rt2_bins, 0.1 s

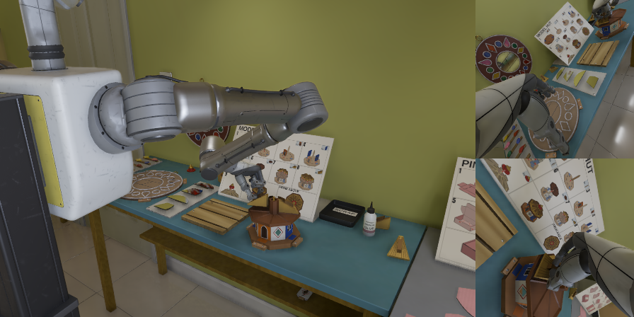R 568 -207 128, -3 -50 -86, 99 -14 4, 0, tips 18 41 122, 20 63 123, 7 48 67, -11 47 60. L 498 404 222, 0 0 -100, -82 57 0, 104, tips 9 10 133, 25 -112 135, 6 -113 135, -11 -113 131. Base. Camera -396 -705 650, 81 48 -33, 50 -86 -3

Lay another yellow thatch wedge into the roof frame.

0 128 127 124 128 128 128 254 128 128 128 128 128 128 128 128 128 128 128 128 128 128 128 128 128 128 0 128 128 128 128 128 128 128 128 128 128 128 128 128 128 128
